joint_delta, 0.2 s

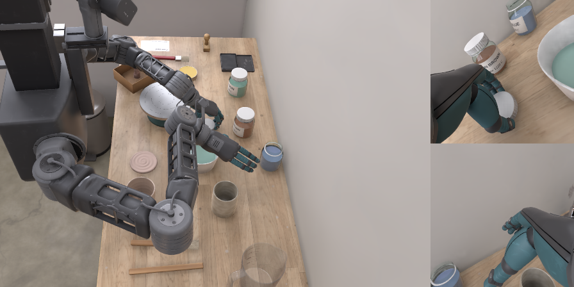R joints 96 42 -97 127 -149 104 -32, 550 -140 213, 64 17 -75, 50 -83 23, 96, tips 15 -10 124, 21 104 125, 4 104 125, -12 105 122. L joints 38 46 -53 123 28 -82 54, 496 151 23, 0 1 -100, -100 9 0, 54, tips 16 -14 124, 21 -82 125, 3 -85 125, -13 -81 121. Torso joints 370. Base. Camera 252 -934 1249, 16 62 -77, 98 -17 7

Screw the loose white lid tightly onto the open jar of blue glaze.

R505499489500501496508500t500500500i500500500m500500500r500500500 L517498513511522474495485t503458487i499527494m501520495r501506499 T504 B500500500
